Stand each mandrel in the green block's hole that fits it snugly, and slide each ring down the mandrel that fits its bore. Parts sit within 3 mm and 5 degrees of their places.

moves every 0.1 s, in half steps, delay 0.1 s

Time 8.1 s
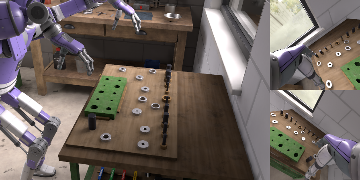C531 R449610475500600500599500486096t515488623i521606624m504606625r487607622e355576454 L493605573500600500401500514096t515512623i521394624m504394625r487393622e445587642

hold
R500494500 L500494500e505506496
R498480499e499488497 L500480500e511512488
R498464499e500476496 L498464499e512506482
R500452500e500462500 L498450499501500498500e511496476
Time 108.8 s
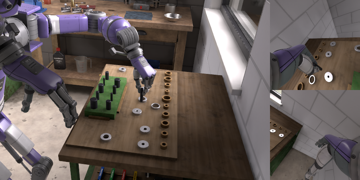C531 R454589378500600500597500477096t515488623i521606624m504606625r487607622e358556367 L511639487501600499429501571000t515465624i516444625m506456563r490458556e458596567

L456494608501508503500
L456496608502508501500e426488580
L457496607502508501500
L458496605499508502500
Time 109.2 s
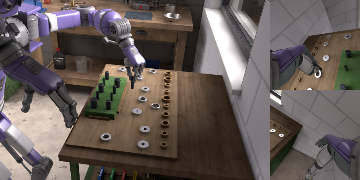C531 R454590378500600500597500477096t515488623i521606624m504606625r487607622e358556367 L502637510501600500433500575000t515465624i516444625m506456563r490458556e444595586

L457498607499508502500
L458500605501508503500
L461502600501508503500
L466504591
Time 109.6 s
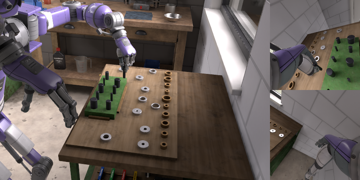C531 R454589378500600500597500477096t515488623i521606624m504606625r487607622e358556367 L493637533500600500438500578000t515465624i516444625m506456563r490458556e425593599

L474506568500504500500
L483508543
L492506518
hold
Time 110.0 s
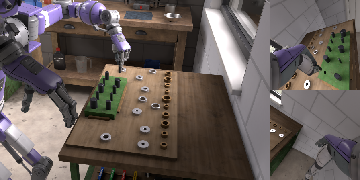C531 R454589378500600500597500477096t515488623i521606624m504606625r487607622e358556367 L488638545501600500440501580000t515465624i516444625m506456563r490458556e412592604

hold
hold
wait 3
L501522498
L501542498
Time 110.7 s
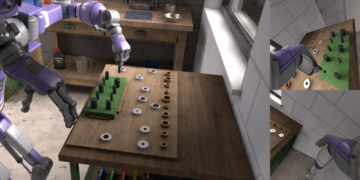C531 R454589378500600500597500477096t515488623i521606624m504606625r487607622e358556367 L488639546500600500440500580000t515465624i516444625m506456563r490458556e412592604

L500546500
L500540500
L500528500
L500520500
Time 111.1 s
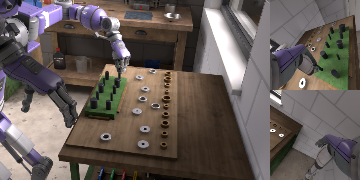C531 R454589378500600500597500477096t515488623i521606624m504606625r487607622e358556367 L488648545500600500440500580000t515465624i516444625m506456563r490458556e412592604

L500510500
hold
hold
hold
L500514500t501493498i501507498
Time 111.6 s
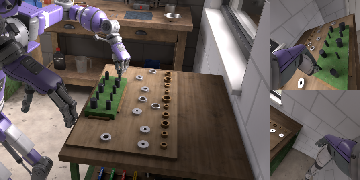C531 R454589378500600500597500477096t515488623i521606624m504606625r487607622e358556367 L488650545500600500440500580000t515465624i516444625m506456563r490458556e413593604

L500528500t501500500i500501500
L500524500t500501500i500499500
L500510500t500502500i500499500
L500504500t500502500i500498500
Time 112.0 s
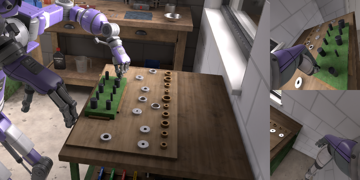C531 R454589378500600500597500477096t515488623i521606624m504606625r487607622e358556367 L488654545500600500440500580003t515467624i516442626m506456563r490458556e413593604

L500500500t500502500i500497500
L500486500t500505500i499493499m500500503r500501504
L503474502t500501500i500497500m500501504r500501505
L519476515500502500500t500506500i499493500m500502506r500500506
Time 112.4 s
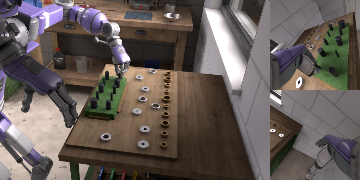C531 R454589378500600500597500477096t515488623i521606624m504606625r487607622e358556367 L488652545500600500440500580008t515470624i516438625m506456565r490459558e413593604

L543486530500506500500t500510500i500490500m500500506r500501506
L563500547500508500500t500515500i500485500m500500505r500501505
L580510558502508501500t500512500i500488500m500499504
L582518559502508501500m500500503e563508473
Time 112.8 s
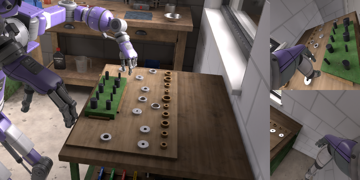C531 R454589378500600500597500477096t515488623i521606624m504606625r487607622e358556367 L499651553500600500443500582026t515481624i515425626m506457572r490460565e418594602

L574524552500506500500e560510469
L552522538501504498500
L527522522
L512512511
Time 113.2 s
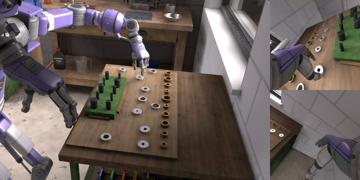C531 R454590378500600500597500477096t515488623i521606624m504606625r487607622e358555367 L512655563500600500447500585032t515486624i515421626m506457574r490460566e430597596

hold
hold
L500500500500500500500
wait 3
L500508500
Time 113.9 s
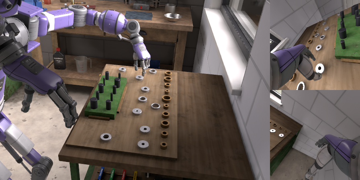C531 R454589378500600500597500477096t515488623i521606624m504606625r487607622e358555367 L513656564500600500447500585032t515486624i515421626m506457574r490460566e431597595

L500520500t500496500i500503500
L500530500t500494500i500505500
L500532500i500505500
L500526500t500495500i500506500
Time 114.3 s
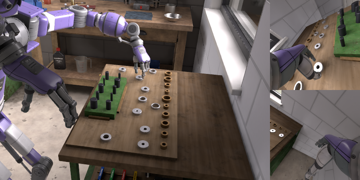C531 R454589378500600500597500477096t515488623i521606624m504606625r487607622e358555367 L513662564500600500447500585026t515482624i515425626m506457574r490460566e432599595

L500518500t500496500i500506500
Lt500496500i500506500
L500504500t500498499i500504499
Lt501491498i501510497m500500498r500500499
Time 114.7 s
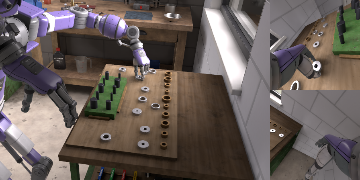C531 R454589378500600500597500477096t515488623i521606624m504606625r487607622e358555367 L513664564500600500447500585022t515480625i515428626m506457574r490460566e432600595

Lt501485497i502516496m500500497r500500497
Lt501483496i502517496m500500497
Lt501483496m500500497r500500497
Lt501483496m500500497r500500497
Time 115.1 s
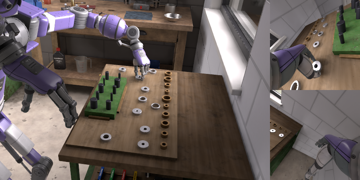C531 R454589378500600500597500477096t515488623i521606624m504606625r487607622e358555367 L513664564500600500447500585020t515479624i515430625m506457571r490460563e432600595

L500498500m500500497
L498494499i502517496m500500497r500500497
L498482499
L495468493m500500497r500499497
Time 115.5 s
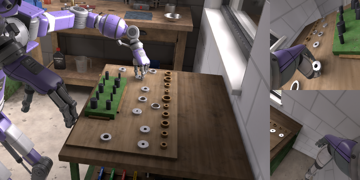C531 R454589378500600500597500477096t515488623i521606624m504606625r487607622e358555367 L513662564500600500447500585020t515478624i515429625m506457567r490460559e432599595

L481452471500502500500
L465440451
L454446434500502500500m500499498r500499499
L448456425500504500500
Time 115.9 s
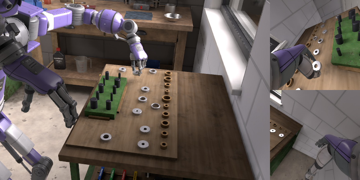C531 R454589378500600500597500477096t515488623i521606624m504606625r487607622e358555367 L508652556500600500448500585020t515478624i515429625m506457565r490459557e428597597

L444464419
L440468414499504502500m500499499r500499499
L440474414499504502500
L440478414497504501500
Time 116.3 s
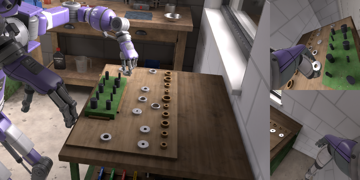C531 R454589378500600500597500477096t515488623i521606624m504606625r487607622e358555367 L495645538500600501450499587021t515478624i515429625m506455563r490457556e424594600

L439482412497504501500
L438484413499504502500e515496494
L438486413500504500500e522496489
L440490414500504500500e532496483
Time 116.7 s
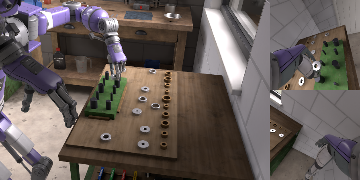C531 R454589378500600500597500477096t515488623i521606624m504606625r487607622e358555367 L482641519500600500453500588021t515478624i515429625m506455563r490457556e425594599

L444496419
L449498426499502502500
L463502447497502501500
L478504470
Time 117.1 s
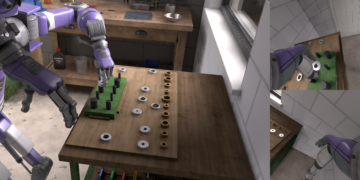C531 R454589378500600500597500477096t515488623i521606624m504606625r487607622e358555367 L470640503500600500454500589021t515478624i515429625m506455563r490457556e433594595

L491504488500502500500
hold
hold
hold
L500500500
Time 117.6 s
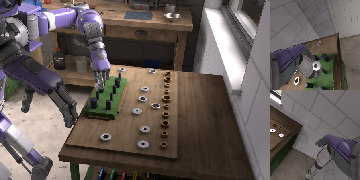C531 R454589378500600500597500477096t515488623i521606624m504606625r487607622e358556367 L468641500500600500455500589021t515478624i515429625m506455563r490457556e435594593

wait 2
L492512502
L484526507
L487526507
L494522503
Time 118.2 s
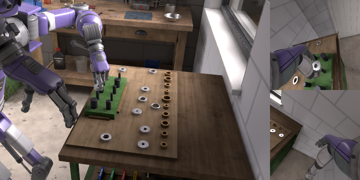C531 R454589378500600500597500477096t515488623i521606624m504606625r487607622e358556367 L466644501500600500455500589021t515478624i515429625m506455563r490457556e433595594

L497522501
L499520502
L499512502
hold
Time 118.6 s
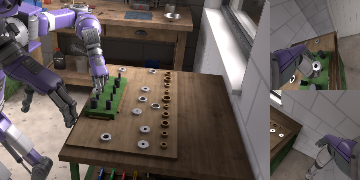C531 R454589378500600500597500477096t515488623i521606624m504606625r487607622e358556367 L466648501500600500455500589021t515478624i515429625m506455563r490457556e433597594

hold
L501518498
L501534498t501488498i502513497
L500538500t500496499i500504499
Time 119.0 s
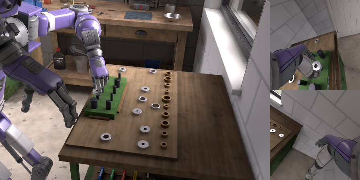C531 R454589378500600500597500477096t515488623i521606624m504606625r487607622e358556367 L466651501500600500455500589021t515478624i515429625m506455563r490457556e433598594

L500530500t500501500i500499500
L500520500t500501500i500499500
L500510500t500502500i500498500
Lt500502500i500498500
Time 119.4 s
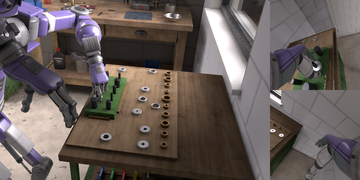C531 R454589378500600500597500477096t515488623i521606624m504606625r487607622e358556367 L466657501500600500455500589024t515480624i515428625m506455563r490457556e434599594

L499498502t500505500i500493500m500501502r500501502
L500486500t500506500i500491500m500501505r500501505
L503470499500498500500t500504500i500494500m500502507r500501505
L517450494500496500500i500498500m500501507r500501505
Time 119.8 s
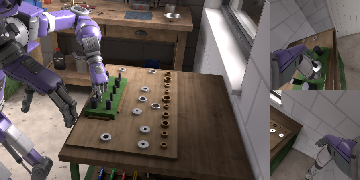C531 R454589378500600500597500477096t515488623i521606624m504606625r487607622e358556367 L466655501500600500455500589032t515486624i515420625m506456566r490458559e433599594

L536438488500492500500m500500506r500501505
L563448480500486500500m500499504r500501505e538484473
L583468473500480500500e551486462
L594488470500478500500m500500502e556496453
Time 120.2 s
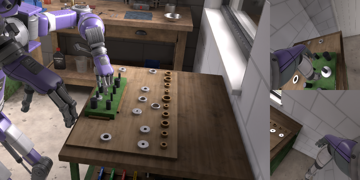C531 R454589378500600500597500477096t515488623i521606624m504606625r487607622e358555367 L474645499500600500450500586033t515486624i515420625m506457573r490459564e438596591

L597506469500476500500
L595516468500476500500
L592530471501478498500
L578542475499482497500
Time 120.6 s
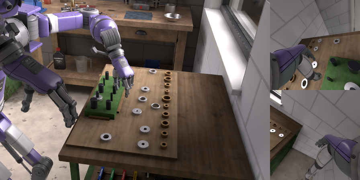C531 R454589378500600500597500477096t515488623i521606624m504606625r487607622e358556367 L494645492499600500436499576033t515486624i515420625m506457575r490459566e450597580

L562550479499486497500
L538544489499490497500
L515532497
L504518500
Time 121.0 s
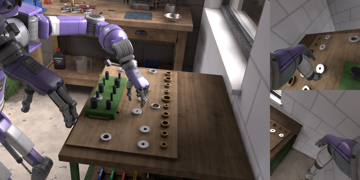C531 R454589378500600500597500477096t515488623i521606624m504606625r487607622e358556367 L508654488499600500428500569033t515486624i515420625m506457575r490459566e456602571

hold
hold
hold
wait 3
L500510500
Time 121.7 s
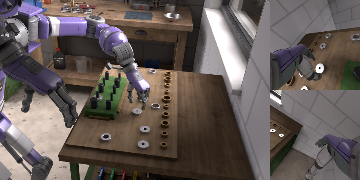C531 R454589378500600500597500477096t515488623i521606624m504606625r487607622e358556367 L508656488500600500427500569033t515486624i515420625m506457575r490459566e456603571

L500520500t500497500i500503500
L500528500t500495500i500505500e500504496
L500532500
L500528500t500496500i500505500
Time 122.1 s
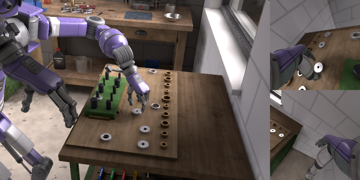C531 R454589378500600500597500477096t515488623i521606624m504606625r487607622e358556367 L508660488500600500427500569030t515484624i515422625m506457575r490459566e456604571

L498520499t500496500i500505500
L500506500i500505500
L500502500t500497500i500505500
Lt499500500i500501500
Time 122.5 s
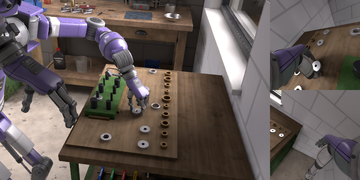C531 R454589378500600500597500477096t515488623i521606624m504606625r487607622e358555367 L508664488500600500427500569023t515480624i515427626m506457575r490459566e455605570

Lt500493499i500507498m500500498r500500499
Lt501487498i501513497m500500497r500500497
Lt502483497i502517496m500500497
Lm500500497r500500497
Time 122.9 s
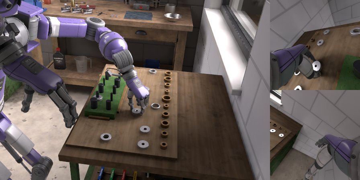C531 R454589378500600500597500477096t515488623i521606624m504606625r487607622e358555367 L508664488500600500427500569021t515479624i515429625m507456572r490459564e455605570

L500498500t501482496i502517496m500500497r500500497
L500494500m500500497
L498482503m500500497r500500497
L492468510m500500497r500499497
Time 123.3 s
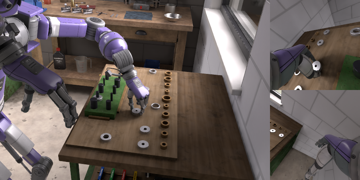C531 R454589378500600500597500477096t515488623i521606624m504606625r487607622e358555367 L508663488500600500427500569020t515478624i515430625m507456569r490459561e455605571

L476452530
L458440552t502483496m500500497r500499497
L445440570
L440446576
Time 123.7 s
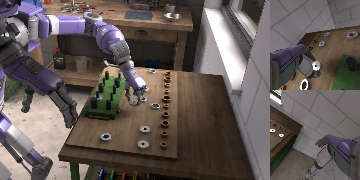C531 R454589378500600500597500477096t515488623i521606624m504606625r487607622e358555367 L502652496501600500427501569020t515478624i515429625m507456565r490458557e448599582

L435454581m500499498r500499499
L435462581
L431466583
L430470585501500503500
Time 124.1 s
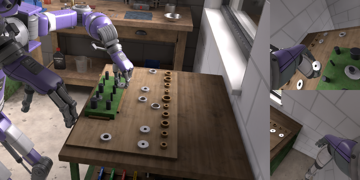C531 R454589378500600500597500477096t515488623i521606624m504606625r487607622e358555367 L490644511501600500427501569021t515478624i515429625m507455563r490457556e435596593

L434480582
L440490575
L458502552
L476510528
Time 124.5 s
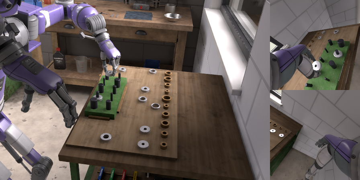C531 R454589378500600500597500477096t515488623i521606624m504606625r487607622e358555367 L475639530501600500427501568021t515478624i515429625m507455563r490457556e409591605

L491510513
hold
hold
hold
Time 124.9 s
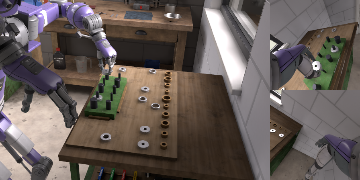C531 R454589378500600500597500477096t515488623i521606624m504606625r487607622e358555367 L473641532500600500427500569021t515478624i515429625m507455563r490457556e407590606

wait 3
L491512500
L484526500
L487528499
L494522499
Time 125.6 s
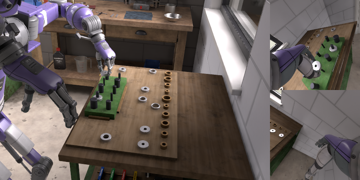C531 R454589378500600500597500477096t515488623i521606624m504606625r487607622e358555367 L471644532500600500427500569021t515478624i515429625m507455563r490457556e405590606

L497522501
L500520500e502506501
L500512500e501508503
Lt500483496
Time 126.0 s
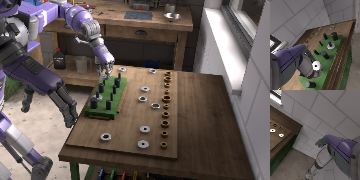C531 R454590378500600500597500477096t515488623i521606624m504606625r487607622e358555367 L470648532500600500427500569021t515478624i515429625m507455563r490457556e405591606

L500500500
hold
L500502500
L500516500
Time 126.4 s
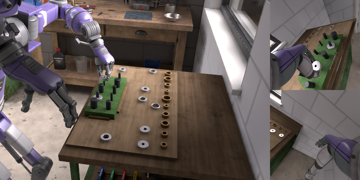C531 R454589378500600500597500477096t515488623i521606624m504606625r487607622e358555367 L470649532500600500427500569021t514478624i515429625m507455563r490457556e405591606

L500532500t501487497i502513497
L500538500t501496499i501504499
L500530500t500501500i500499500
L500520500t500501500i500499500
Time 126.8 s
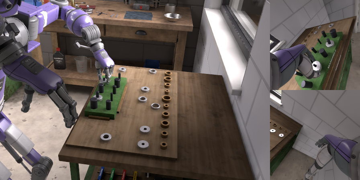C531 R454589378500600500597500477096t515488623i521606624m504606625r487607622e358555367 L470654532500600500427500569021t514479624i515429625m507455563r490457556e407592606

L502510501t500502500i500498500
Lt500502500i500498500
L500498500t500505500i500494500m500500502r500501502
L500484500t501506500i500492500m500501506r500501505
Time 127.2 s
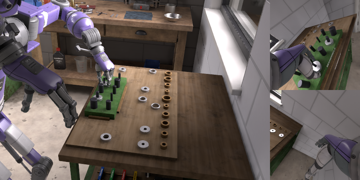C531 R454589378500600500597500477096t515488623i521606624m504606625r487607622e358555367 L470657532500600500427500569025t514481624i515427625m507455563r490457556e407592605

L502464501t501504500r500501505
L515444502500502500500i500498500m500500506r500501506
L536432501500504500500m500500506r500501505
L567446503500506500500r500501504
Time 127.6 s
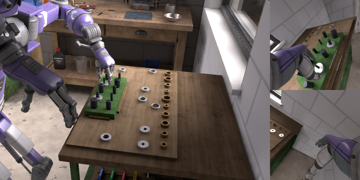C531 R454589378500600500597500477096t515488623i521606624m504606625r487607622e358555367 L472650532500600500428500569033t515486624i515420625m507456569r490459561e407591606

L593470506500510500500
L605498505500510500500r500500501
L605516505500510500500r500500501
L603530504501510498500e574510465
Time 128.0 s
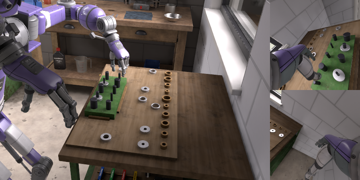C531 R454589378500600500597500477096t515488623i521606624m504606625r487607622e358555367 L490643533499600500432500573033t515486624i515420625m507456574r490460565e419593602

L600538505501510498500
L593542506501510498500
L579546505501508498500
L555538503501504498500
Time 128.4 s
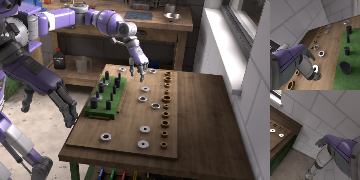C531 R454589378500600500597500477096t515488623i521606624m504606625r487607622e358555367 L513651534499600500439500579033t515486624i515420625m507456574r490460566e438597590

L530528503501502498500
L512514502
hold
hold
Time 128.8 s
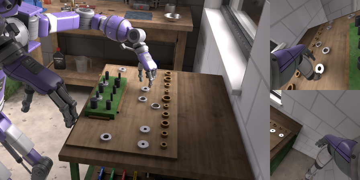C531 R454589378500600500597500477096t515488623i521606624m504606625r487607622e358555367 L519656534500600500440500580033t515486624i515420625m507456574r490460566e441599588

hold
hold
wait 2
L500510500
L502520501t500497500i500503500
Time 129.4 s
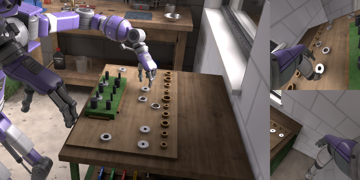C531 R454589378500600500597500477096t515488623i521606624m504606625r487607622e358555367 L519656535500600500440500580033t515486624i515420625m507456574r490460566e441599588

L502530501t500495500i500505500
L500534500i500505500
L498528499t500496500i500505500
L498518499t500496500i500505500
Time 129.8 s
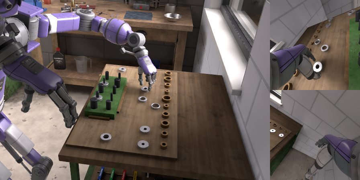C531 R454589378500600500597500477096t515488623i521606624m504606625r487607622e358555367 L519662535500600500440500580027t515482624i515424625m507456574r490460566e442601587

L500508500i500505500
Lt500496500i500505500
Lt500497500i500503500
Lt501491498i501509498m500500498r500500498
Lt501485497i502515496m500500497r500500497
Lt501483496i502517495m500500497
Lt501483496i502518495m500500497r500500497
